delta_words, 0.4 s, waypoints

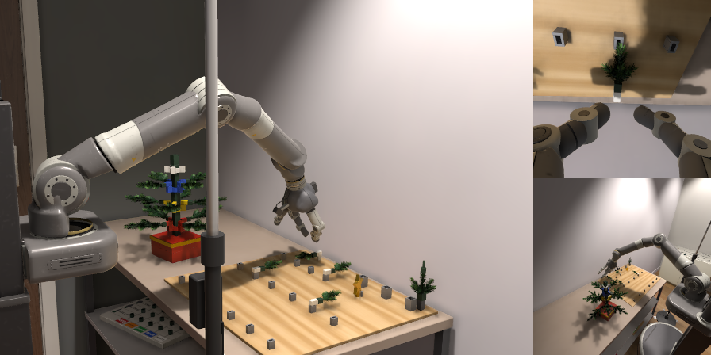R 140 569 1849, 26 92 28, -58 -8 81, 26, tips 0 -26 176, 30 125 156, 0 23 178, -30 125 157. Base. Camera 1436, 0 21 98, 100 -1 0

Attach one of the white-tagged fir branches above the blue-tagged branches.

R right 12 down 47 away 6 tipright 1 close 1t500501500i500499500m500500500r500499500 B500500500
